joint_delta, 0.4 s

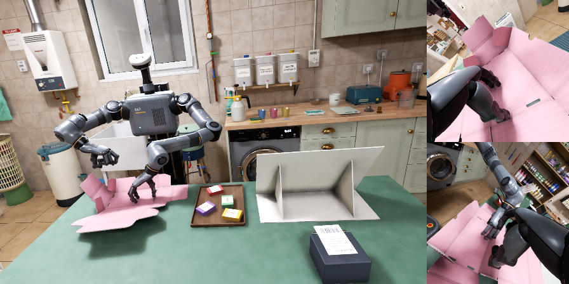R joints 53 61 -35 104 108 -76 -41, 551 -128 185, 1 7 -100, 2 100 7, 24, tips 17 19 108, 26 74 109, 6 44 75, -13 40 67. L joints 50 41 -54 97 81 -62 -31, 556 13 20, 1 1 -100, -10 99 1, 65, tips 17 -8 124, 27 -84 125, 6 -96 125, -16 -86 121. Torso joints 661. Base. Camera 1526 373 614, -94 -1 -35, 3 99 -10

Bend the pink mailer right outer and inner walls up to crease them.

R471539523521509507505501t500500500i500500500m500500500r500500499 L524458481461496484494491t500500500i500500500m500520499r500500500 B500500514
